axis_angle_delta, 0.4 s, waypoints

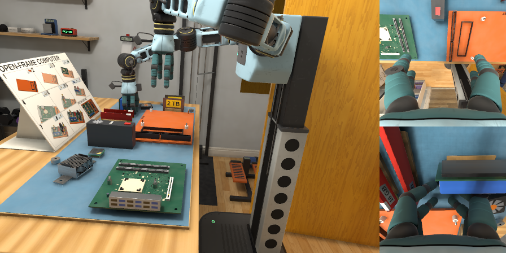R 575 -79 29, -7 0 -100, -1 -100 0, 19, tips 19 -18 131, 19 18 131, -19 18 131, -19 -18 131. L 394 250 243, 0 0 -100, 0 -100 0, 112, tips 19 66 131, 19 -66 131, -19 -66 131, -19 66 131. Base. Camera 294 1067 396, 1 -94 -35, -100 -3 6

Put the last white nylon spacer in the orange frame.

right position: 0.0 0.0 -0.6; rotation: -0.06 -0.98 0.17 0.5; gripper: 2.0; thumb: 0.0 0.0 0.0; index: 0.0 0.0 0.0; middle: 0.0 0.0 0.0; ring: 0.0 0.0 0.0
left position: 0.0 0.0 0.0
base: 0.0 0.0 0.0
